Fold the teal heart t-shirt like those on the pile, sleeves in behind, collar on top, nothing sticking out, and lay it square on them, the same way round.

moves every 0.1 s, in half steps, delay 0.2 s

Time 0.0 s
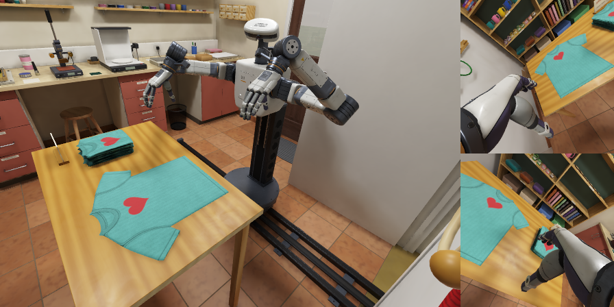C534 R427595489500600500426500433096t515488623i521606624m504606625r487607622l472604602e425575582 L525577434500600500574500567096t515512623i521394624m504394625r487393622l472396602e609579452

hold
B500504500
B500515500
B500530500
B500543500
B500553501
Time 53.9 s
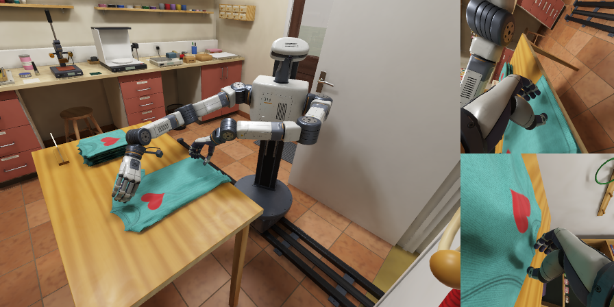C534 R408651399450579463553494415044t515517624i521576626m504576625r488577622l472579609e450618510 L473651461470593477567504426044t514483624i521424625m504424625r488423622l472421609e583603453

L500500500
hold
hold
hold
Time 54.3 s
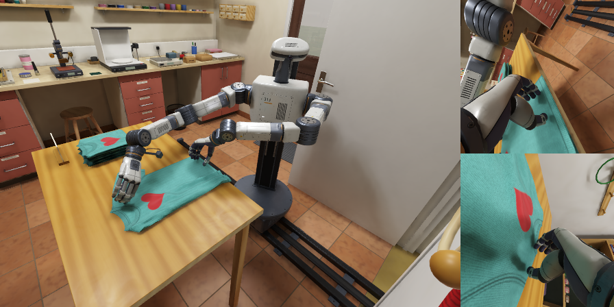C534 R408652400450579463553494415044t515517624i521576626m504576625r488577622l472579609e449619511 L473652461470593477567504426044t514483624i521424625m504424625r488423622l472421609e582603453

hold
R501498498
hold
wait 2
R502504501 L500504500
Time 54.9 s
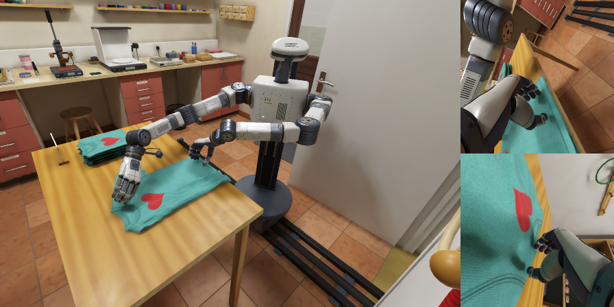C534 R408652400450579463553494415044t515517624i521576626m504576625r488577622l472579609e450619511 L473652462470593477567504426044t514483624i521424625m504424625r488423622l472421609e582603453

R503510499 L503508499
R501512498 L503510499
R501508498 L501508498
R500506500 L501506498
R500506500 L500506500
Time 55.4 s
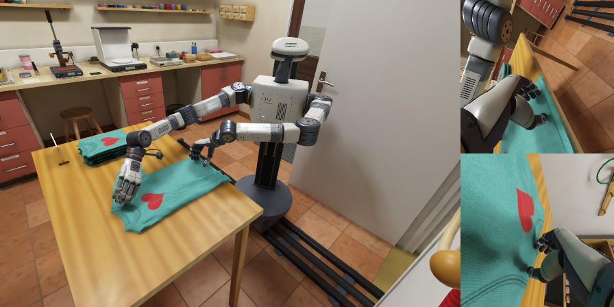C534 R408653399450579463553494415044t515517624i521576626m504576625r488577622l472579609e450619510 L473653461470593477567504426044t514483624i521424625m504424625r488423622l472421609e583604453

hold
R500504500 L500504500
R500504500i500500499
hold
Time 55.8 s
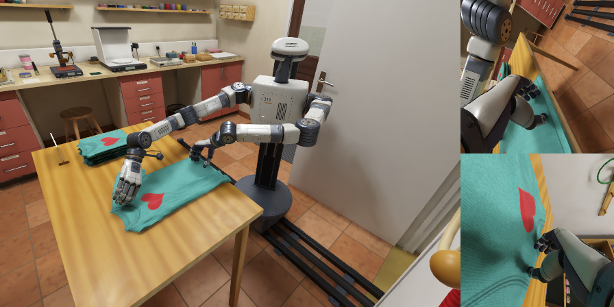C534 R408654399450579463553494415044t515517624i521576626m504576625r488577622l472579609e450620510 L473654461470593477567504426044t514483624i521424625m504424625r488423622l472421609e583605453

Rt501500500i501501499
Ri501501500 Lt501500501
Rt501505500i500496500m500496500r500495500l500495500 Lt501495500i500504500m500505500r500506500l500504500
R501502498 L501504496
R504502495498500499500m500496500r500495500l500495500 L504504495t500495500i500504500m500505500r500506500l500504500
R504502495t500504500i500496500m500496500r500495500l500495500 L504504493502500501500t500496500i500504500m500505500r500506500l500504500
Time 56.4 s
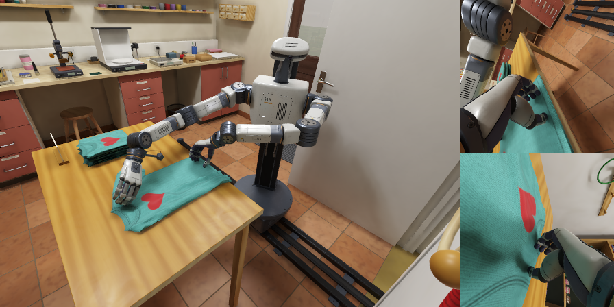C534 R408655399450579463553494415040t515519624i521575625m504574625r488575622l472576609e450620510 L473654461469593477567504426040t515481624i521425625m504427625r488426622l472424609e583605453

R504504495499500497500t500504500m500496500r500495500l500495500 L504504493i500504500m500505500r500506500l500504500
R504504495499500497500i500497500m500496500r500494500l500495500 L504504493t500496500i500504500m500505500r500506500l500505500
R504502495t501504500i500497500m500496500r500494500l500495500 L504504493i500504500m500505500r500506500l500505500
R504504495496500499500t501505500i500497500m500496500r500494500l500495500 L504504493502500501500t500497500i500504500m500505500r500506500l500505500
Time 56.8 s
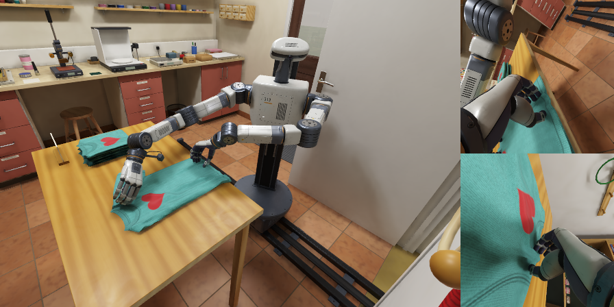C534 R409655399451579462553492415031t514523624i521570625m504569625r488568622l472570609e450620510 L474654460469593478567505426030t515476624i521429625m504433625r488433622l472429609e584606452

R504504495i501497500m500496500r500494500l500494500 L504504493t500496500i501505500m500505500r500506500l501506500
R501504496497500497500t501505500i501497500m500496500r500494500l500494500 L506504494502500501500i501505500m500505500r500506499l501506500
R502504494495500496500t502505500i500497501m500496501r500494500l500494500 L504504493501500503500t501496500i500505500m500505500r500506499l500506500
R504504495495500496500t501505500i500497501m500496501r500494500l500494500 L504504493503500503500t501496500i500505500m500505500r500506500l500506500
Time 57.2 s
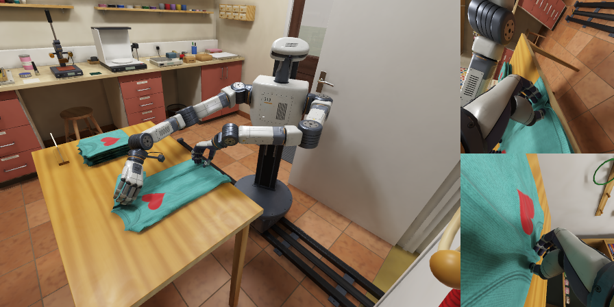C534 R410655398452578461553490416024t513527624i521567625m504565625r488562622l472564609e450621510 L474654460468593479567506426022t514472624i521432625m504438625r488440622l472435609e585607452

R504504495495500496500t502505500i500497500m500495500r500494500l500494500 L504504493t500496500i500505500m500505500l500506500
R502504494t501505500i500495500m500494500r500494500l500494500 L505504491504500501500t500496500i500506500m500505500r500505500l500506500
R502504494499500497500t501505500i500495500m500494500r500494499l501494500 L504504493t500496500i500506500m500505500r500505500l500506500
Rt501506500i500495500m500494500r500495499l501494500 L504506495502500501500t500496500i500507499m500505499r500505500l500506500
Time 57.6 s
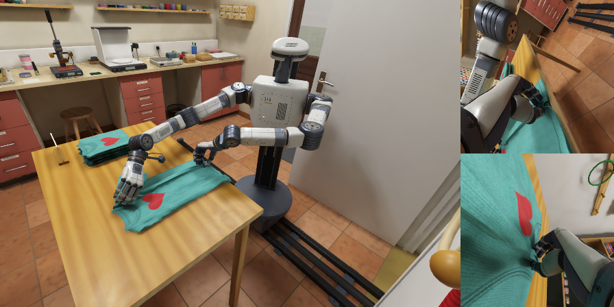C534 R411655397454578457552485416013t514532624i521562625m504559626r488553622l472556610e451622511 L475654459467592481567509426011t515467624i521438626m504445626r488448622l472443610e586608451

R501506498t501506500i500495500m500494500 L503506497t500496500i500507499m500506499l500505500
Rt501506500i500495500m500494500 Lt500495500i500506500m500505500
Rt501507500i500494500m500494500 Lt501494500i500505500
R498506499t501508499i500493499m500495499 Lt501493499i500507499
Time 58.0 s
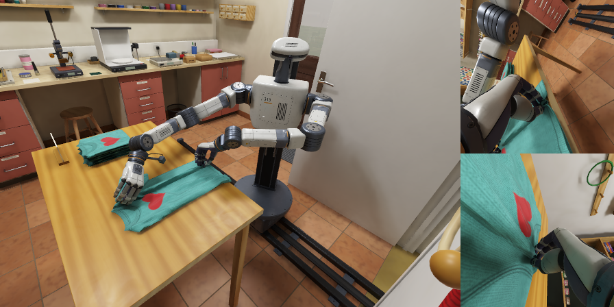C534 R412654396454578457552484416001t514538625i521557626m504552626r488547621l473549610e451622510 L476654458466592482566510426002t514464625i521445626m504450626r488453622l472450610e587609451

Rt501506499i500492498 Lt501495499i500505499
Rt502514495i500492497m501494497 Lt502480493i499512496m500507496
Rt504530487i499484493m501490494 Lt504465483i498519491m501511493
Rt506543477i498477489m502486492 Lt507455474i498524487m502514491
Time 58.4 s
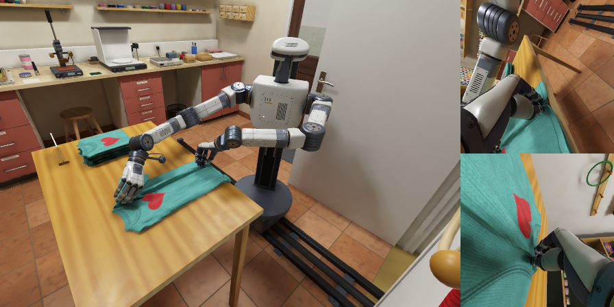C534 R412654396454578457552484416000t514538626i521554627m504550627r488547621l473549610e451622510 L476654458466592482566510426000t514464626i521447626m504451627r488453622l472451610e588609450

Rt507546474i498474487m502485491
Lt506458476i497524488m501513493
hold
R498502499 L499502497i497526487e500492500
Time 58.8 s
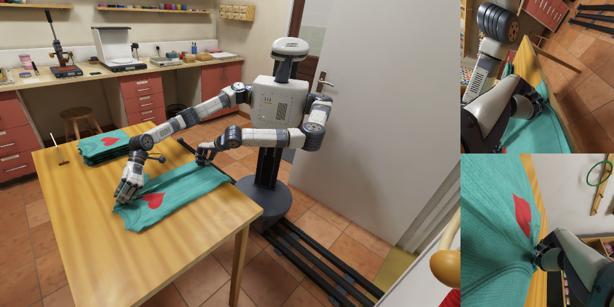C534 R412654396454578457552484416000t515540625i521554626m502549627r488547621l473549610e451622510 L476654458466592482566510426000t515460624i521447626m503455624r488453622l472451610e588609450

R498494499 L499496497t506458476
R499484497 L501490498t506459476
R502476494501500503500t506544474 L503484497
R509472492 L506482496498500499500
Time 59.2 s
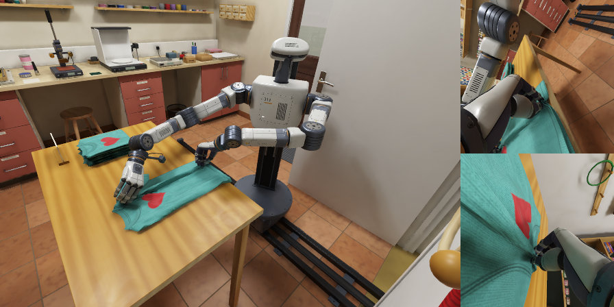C534 R412654396454578457552485416000t515540625i521555626m503549627r488547621l473549610e451622510 L476653458466592482566510426000t514457624i522446627m504457624r488453622l472451610e588608450

R511472491503500505500 L506480496496500499500
R513474492503500505500 L508482494494500498500
R516474490503500505500 L510484495495500496500
R518478489 L513484494495500496500
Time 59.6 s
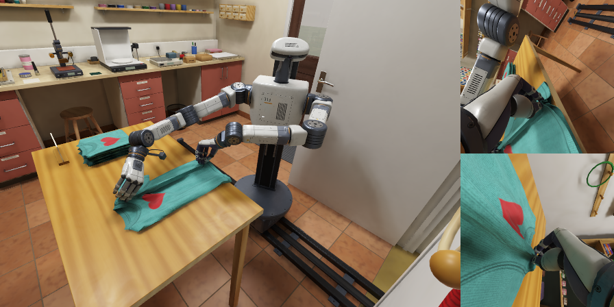C534 R413648394452577458553487416000t515540625i521555627m503549627r488547621l473549610e451619509 L477649457466592480567508426000t514456623i523446627m505457624r488453622l472451610e588605450

R519478487503500503500 L511484493
R516482488503500503500e507482492 L511488493496500499500
R514486490501500504500e502486492 L510490495
R508492494e501494498 L508494496
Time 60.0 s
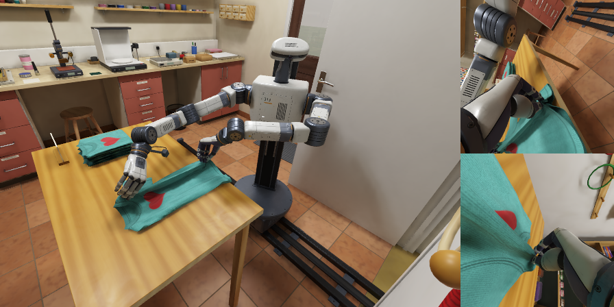C534 R417643392450577460553490416000t515540625i521555627m503549627r488547621l473549610e452616507 L480646455468592477567505426000t515456624i523446627m505457624r488453622l472451610e590602449

R505498497
hold
hold
hold
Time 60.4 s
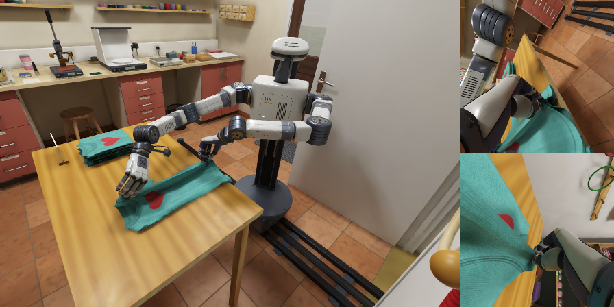C534 R419642391449576460553491416000t515540625i521555627m503549627r488547621l473549610e453614506 L481645454468592476567504426000t515456623i523446627m505457624r488453622l472451610e591601449

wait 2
R504494495 L503496499498498499500
R509486492 L508492496
R516478488501500503500 L511488493498500499500
R519476487 L511486491
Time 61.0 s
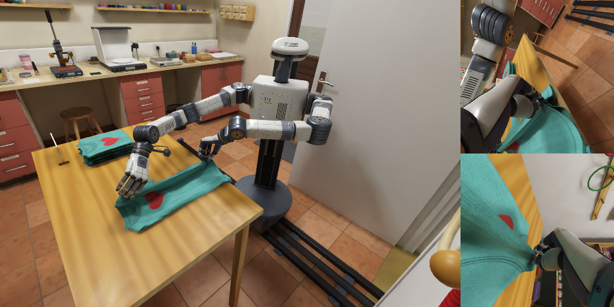C534 R419641390449576460553491416000t515540625i521555627m503549627r488547621l473549610e453614506 L481644454469592475567503426000t515456623i523446627m505457624r488453622l472451610e591600449

R519474485 L514484490498500499500
R519474485499500502500 L514484490496500501500
R523472482 L514482490
R524470483499502504500 L516482490498500499500e516486497
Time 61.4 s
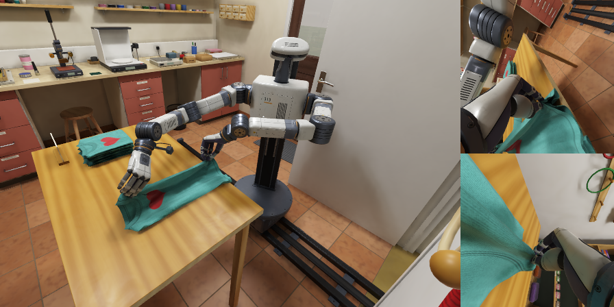C534 R423636387448576460553492416000t515540625i521555627m503549627r488547621l473549610e455611503 L484642452469592474567502426000t515456623i523446627m505457624r488453622l472451610e593599448

R524470483 L516482488498500499500e518482497
R527468481499500502500 L516482488496500499500
R525468481499500502500 L516480488
R525468481499500504500 L516482488496500499500
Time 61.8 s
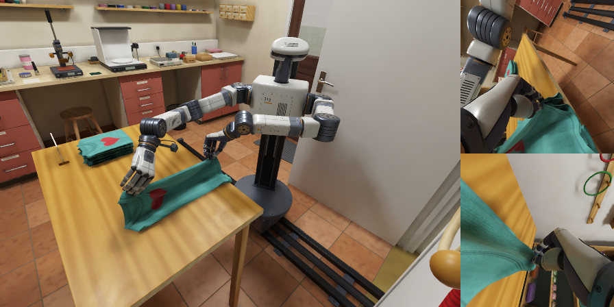C534 R428629383446574460553493415000t515540625i521555627m503549627r488547621l473549610e458608500 L487638449469591472567500426000t515456623i523446627m505457624r488453622l472451610e597596447

R525470481499500504500 L517482487
R527472481497500503500 L516480488496500499500
R524474483497500503500 L516482490
R524474483 L513484492496500499500
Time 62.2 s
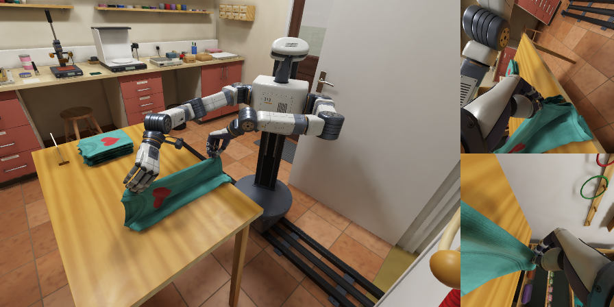C534 R433623379445573460553493415000t515540625i521555627m503549627r488547621l473549610e462604496 L491634447469590470567498426000t515456623i523446627m505457624r488453622l472451610e600593447

R520476483499500502500 L513486492
R521478486499500504500 L513486492499500497500
R516482488 L511488493499500497500
R514484490 L508490494498500499500
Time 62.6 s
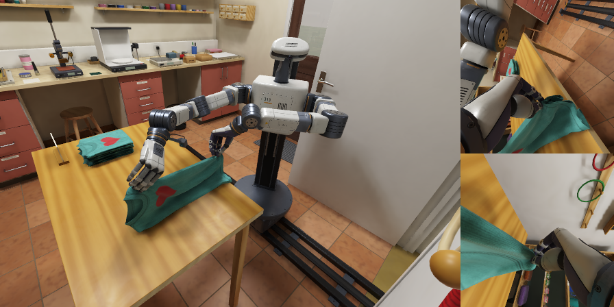C534 R438618376444572459553493416000t515540625i521555627m503549627r488547621l473549610e467600493 L493631445470590468567496426000t515456623i523446627m505457624r488453622l472451610e602591446

R508492494
L503498499
R498500499
hold
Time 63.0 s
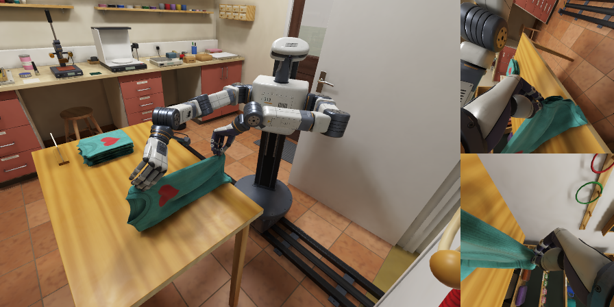C534 R441615374443571458553493416000t515540625i521555627m503549627r488547621l473549610e470598491 L495629444470590467567495426000t515456623i523446627m505457624r488453622l472451610e604590446

hold
hold
hold
hold
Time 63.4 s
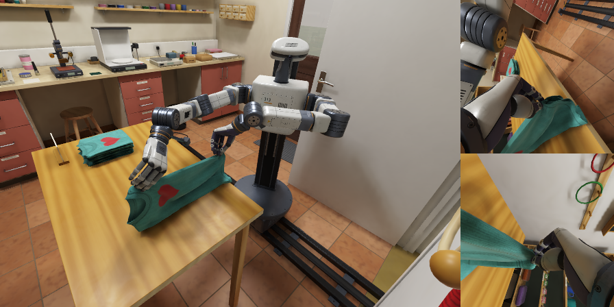C534 R440615374443571458553493416000t515540625i521555627m503549627r488547621l473549610e470598490 L495629444471590467567495426000t515456623i523446627m505457624r488453622l472451610e604590446

hold
hold
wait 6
R494502504498500499500 L497502503498500499500
R490504512497500497500 L492502506497500497500
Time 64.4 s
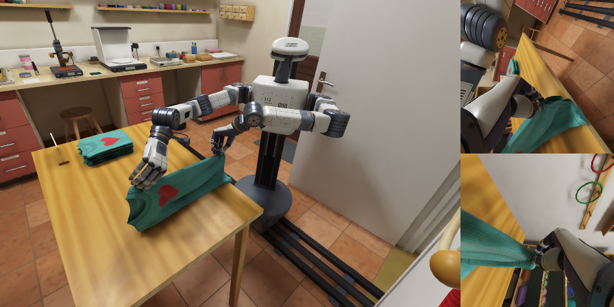C534 R440615374443571458553493416000t515540625i521555627m503549627r488547621l473549610e470598490 L495629444471590467567495426000t515456623i523446627m505457624r488453622l472451610e604590446

R485508514 L489504507497500497500
R483508513497500495500 L489504509497500497500
R486510512497500495500 L491506508497500497500
R485510514497500495500 L491506508497500497500
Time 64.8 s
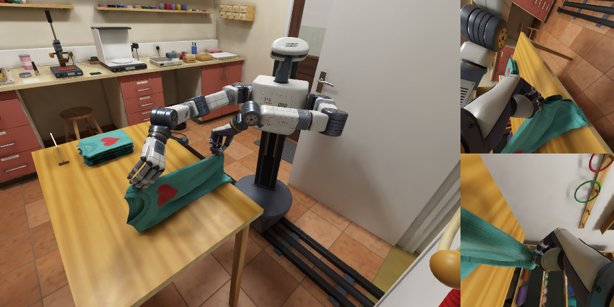C534 R438616376444571457553491416000t515540625i521555627m503549627r488547621l473549610e466600493 L493629445472590466567492426000t515456623i523446627m505457624r488453622l472451610e602589447

R485512514497500495500 L491508510497500497500e484488505
R483514513497500495500 L488508511497500497500
R486518512497500495500 L489508509497500495500
R484520512498500493500e482512517 L489512509497500495500
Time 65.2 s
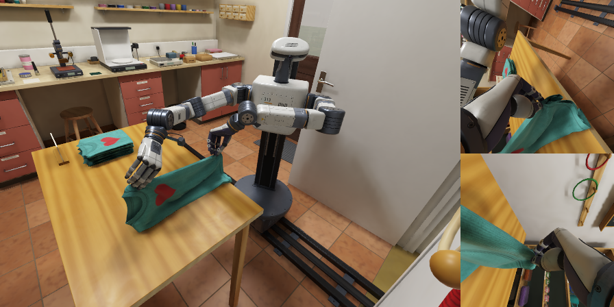C534 R435618379447572456553487416000t515540625i521555627m503549627r488547621l473549610e462603496 L492631447474589463567489426000t515456623i523446627m505457624r488453622l472451610e599588448

R484520512498500493500e482510515 L489514509496500494500
R484522512497498495500e484516518 L489514509
R484522512497498495500 L488512511497500497500
R481524513498500493500 L488516511497500495500
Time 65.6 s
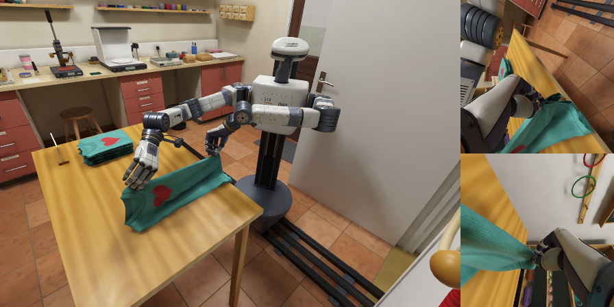C534 R432622381450574454552484416000t515540625i521555627m503549627r488547621l473549610e458606500 L489633448478589461566485427000t515456623i523446627m505457624r488453622l472451610e595587449

R482524511496500492500 L487514508496500494500
R481524513496500494500 L489514509496500494500
R481526513498500493500 L489516509496500494500
R481526513498500493500 L489516509496498494500e477508507
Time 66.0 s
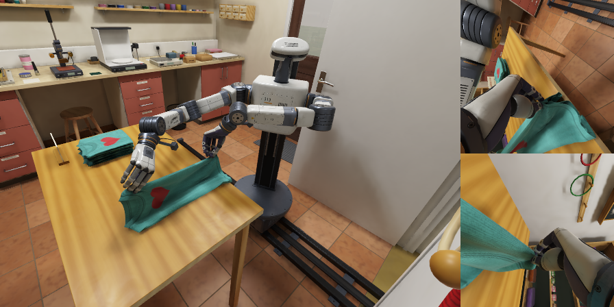C534 R429627383453575453552480417000t515541625i521555627m503549627r488547621l473549610e455610503 L487636450480589459566481427000t515456623i523446627m505457624r488453622l472451610e591587451

R481526513497500495500 L487516508496498494500e477514507
R481528515497498495500 L487516508496500494500e477514507
R481526515498498493500 L486518510496500494500
R481526515498500493500 L488516511496500494500
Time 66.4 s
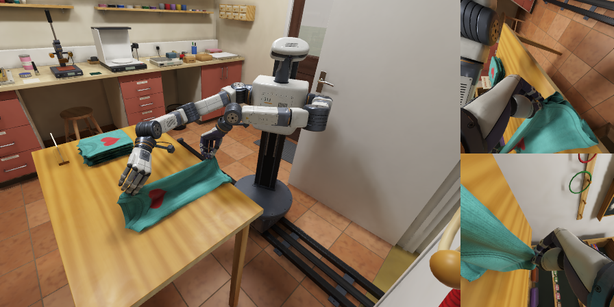C534 R425633387457576451551476418000t515541625i521555627m503549626r488547621l473549610e452614506 L484640452485588456565475428000t515456623i523446627m505457624r488453622l472451610e587588452

R481528513496500492500 L488516513496500494500
R481528513496498492500 L486516510497500495500e478512510
R481526515498498493500 L486516510497500495500e476520509
R481526515498500493500 L486516510497500495500e478518510
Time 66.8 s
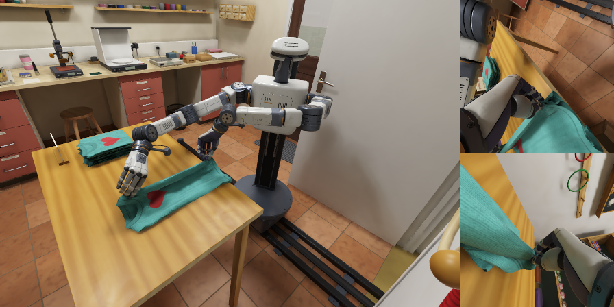C534 R421638389461577449550471418000t515541625i521555627m503549626r488547621l473549610e451618509 L482643454488588453564471429000t515456623i523445627m505457624r488453622l472451610e582589454

R481524513496500494500 L486516512496500494500e479512512
R481522513495500496500 L486514510e482504511
R483522513495500496500 L488516511e482504509
R484520512495500496500 L489514509498500499500e485506508
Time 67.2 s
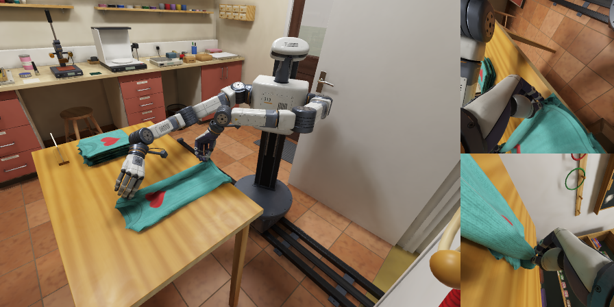C534 R417644393465577446549466420000t515541625i521555627m503549626r488547621l473549610e450622511 L479647457492587451563466430000t515456623i523445627m505457624r488453622l472451610e577593457

R484518512495500496500 L488514511496500499500e485514508
R483518513497500495500 L488512511e485512508
R483518513497500497500 L489512509499500497500e487518508
R484518512 L489512507e487518508
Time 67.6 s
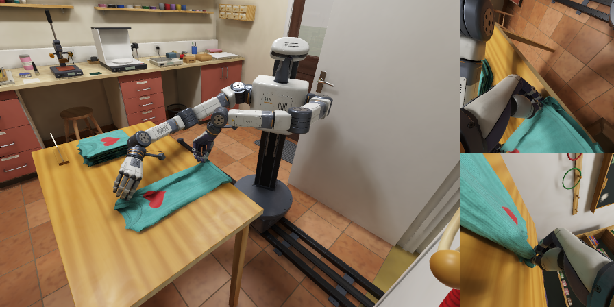C534 R413648395467576444548462421000t515541625i521555627m503549626r488547621l473549610e449625514 L476650459492586449563465431000t515456623i523445627m505457624r488453622l472451610e574594459

R486516510499500497500 L489512507e489516507
R486514510 L489510507
R491508508
hold
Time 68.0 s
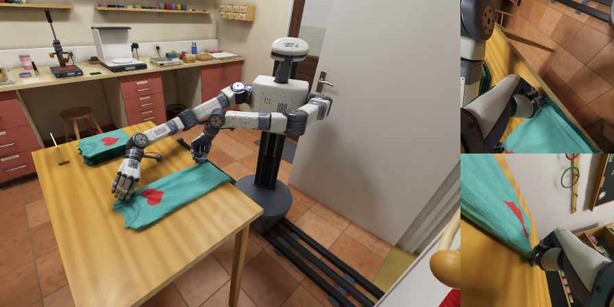C534 R410652398469576443548460422000t515541625i521555627m503549626r488547621l473549610e449628515 L474652460493586449562464431000t515456623i523445627m505457624r488453622l472451610e571598460

L500500500
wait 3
R499500502 L499498502t506463478
R497498503t504532483i499482492m501494495r499505502l498505501 L497498503t504473486i497519491m500500498r499494501l499495501
R495496503t501504496i500503498m501511499r499519502l496517502 L496496505t502499497i498497499m499483502r499480502l497483502
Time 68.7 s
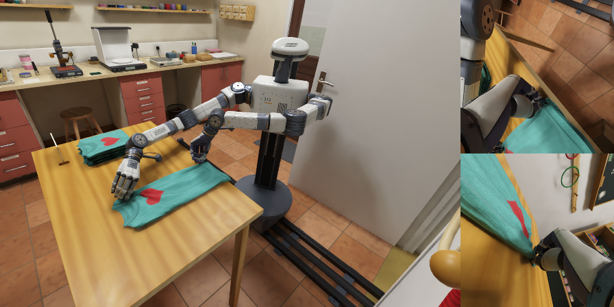C534 R409653399469576443548460422000t515541625i521555627m503549626r488547621l473549610e449628516 L474653461493586449562464431000t515456623i523445627m505457624r488453622l472451610e570599461

R495496503t499476500i499515499m500530502r499528501l499528500 L496496505t501525502i500480499m499470502r498471500l499474500
R497496503t498468501i496523499m500529501r500522500 L497496503t501530502i502481499m500471502r500478500l502475499
R496496505t499471501i498522499m501519499r501510499 L497498503t500530501i501480498r502490498
R496498505t500488499i499511499r501507499l502508499 L496498505t500514500m501490500r501493499l502492499
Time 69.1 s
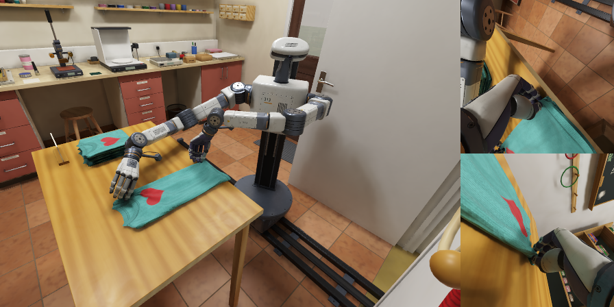C534 R409652399469576443548460422005t515540623i523560625m503560626r487565623l470565611e448628516 L473652462493586449562464431004t515459623i520438627m504442625r486435623l470435611e570598461

R496498505t500498500l501505499 L496498505t500504500i500492499m500495500
R497498503 L494498504i500494500
R495496503 L495498503r500499500
R495496503i500499501 L497496503
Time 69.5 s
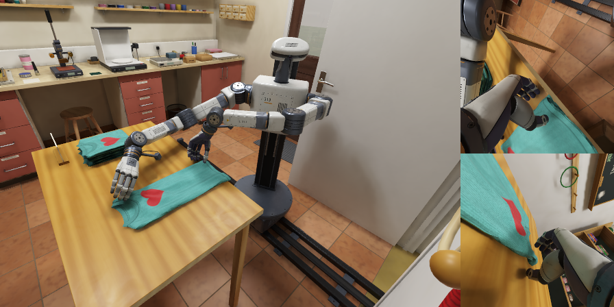C534 R408651400469576443548460422051t515513624i521580625m504579625r488577622l472580610e448628517 L472651462493586449562464431050t515487624i521421625m504422625r487422622l473419610e569598462

R496496505 L497496503i500499501
R496496505 L497496503i500502501
R496496505 L497496503i500504501
R499490502501502503500 L497492501503500503500
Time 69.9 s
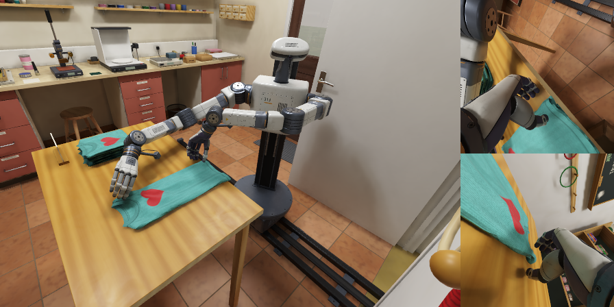C534 R407651401469576443548460422050t515514625i521580625m504579625r488580622l472582609e447627517 L471651463493586449562464431052t515486625i521417625m504421625r487420622l473418610e568598463

R502486501505502504500 L500486500506500506500i500502500
R502480501508502507500 L503482499508500509500
R504476501510504507500 L503478499509500511500
R503472503510504507500 L500476500511500512500
